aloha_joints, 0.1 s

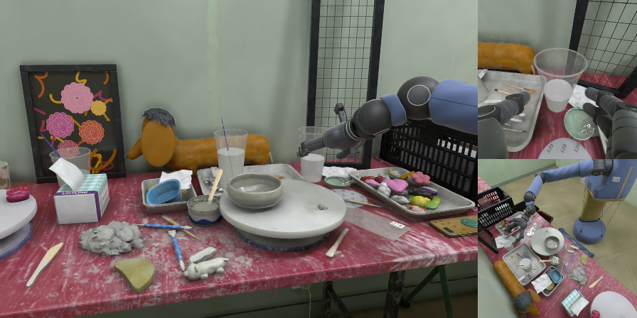R joints -44 67 52 101 -40 -45 -169, 593 -1018 109, 56 -63 -54, -75 -66 -1, 99, tips 0 -61 177, 15 60 178, -15 60 178. Torso joints 503. Camera 378 -16 409, 41 -86 -31, -90 -43 0
[-0.768, 1.162, 0.911, 1.768, -0.692, -0.779, -2.948, 0.65, 0.000, -0.061, 0.177, 0.015, 0.060, 0.178, -0.015, 0.060, 0.178, 0.503]

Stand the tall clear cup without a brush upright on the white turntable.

[-0.777, 1.202, 0.847, 1.699, -0.598, -0.735, -2.969, 0.62, 0.000, -0.060, 0.177, 0.015, 0.059, 0.178, -0.015, 0.059, 0.178, 0.503]
